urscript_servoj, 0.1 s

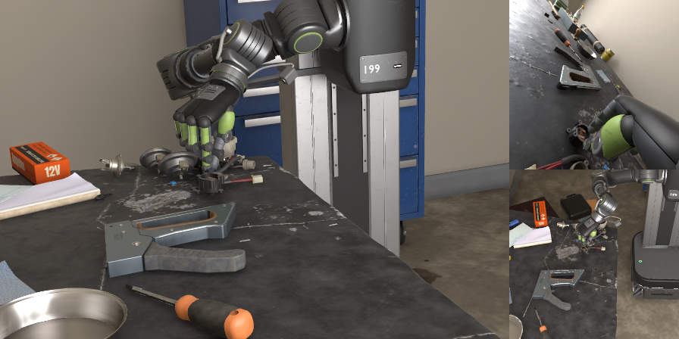R joints 139 117 53 126 -144 -89 62, 400 -448 48, 9 -13 -99, 57 -81 16, 3, tips 14 34 113, 20 57 111, 6 50 63, -12 46 57, -25 44 53. Torso joints 573. Camera 1653 -757 429, -91 28 -30, 31 95 -5
servoj([2.4284, 2.0341, 0.9232, 2.1945, -2.5153, -1.5505, 1.0888])
rq_move(245)
set_thumb([0.014, 0.034, 0.113])
set_index([0.020, 0.057, 0.111])
set_middle([0.006, 0.050, 0.063])
set_ring([-0.012, 0.046, 0.057])
set_little([-0.025, 0.044, 0.053])
set_torso([0.573])

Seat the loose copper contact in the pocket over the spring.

servoj([2.4313, 2.0592, 0.8877, 2.2136, -2.5479, -1.5402, 1.1038])
set_index([0.019, 0.058, 0.111])
set_little([-0.024, 0.044, 0.053])
